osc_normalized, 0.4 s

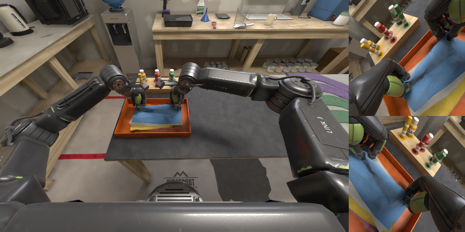R 500 -2 55, -23 2 -97, 93 31 -21, 0, tips 16 44 122, 22 55 125, 4 54 124, -13 50 122, -27 52 110. L 493 167 52, -22 0 -98, -95 24 21, 0, tips 16 -41 123, 22 -55 126, 4 -52 125, -13 -47 122, -28 -49 109. Base. Head 0 52. Camera 98 1 495, 61 0 -79, 0 -100 0

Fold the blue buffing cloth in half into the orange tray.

[0.031, 0.000, -0.010, -0.003, 0.018, -0.001, 0.99, 0.000, 0.000, 0.000, 0.000, 0.000, 0.000, 0.000, 0.000, 0.000, 0.000, 0.000, 0.000, 0.000, 0.000, 0.000, 0.037, 0.002, -0.004, -0.002, 0.013, 0.001, 1.00, 0.000, 0.000, 0.000, 0.000, 0.000, 0.000, 0.000, 0.000, 0.000, 0.000, 0.000, 0.000, 0.000, 0.000, 0.000, 0.000, 0.000, 0.000, 0.000, 0.000]
